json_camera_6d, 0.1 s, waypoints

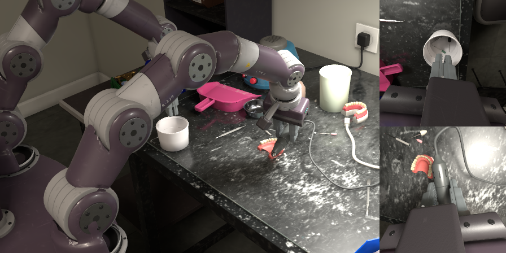R 236 16 1298, 16 61 77, 87 29 -41, 26. L -48 -44 1411, 10 84 54, -91 29 -29, 4. Camera 835, -9 -84 -54
{"right": {"position": [0.236, 0.016, 1.298], "rotation": [0.470, -0.737, 0.485, 0.868, 0.287, -0.405], "gripper": 0.026}, "left": {"position": [-0.048, -0.044, 1.411], "rotation": [0.403, 0.464, -0.789, -0.910, 0.295, -0.292], "gripper": 0.004}}

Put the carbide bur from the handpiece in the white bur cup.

{"right": {"position": [0.236, 0.016, 1.298], "rotation": [0.471, -0.735, 0.488, 0.866, 0.281, -0.413], "gripper": 0.000}, "left": {"position": [-0.048, -0.040, 1.413], "rotation": [0.403, 0.464, -0.789, -0.910, 0.295, -0.291], "gripper": 0.000}}
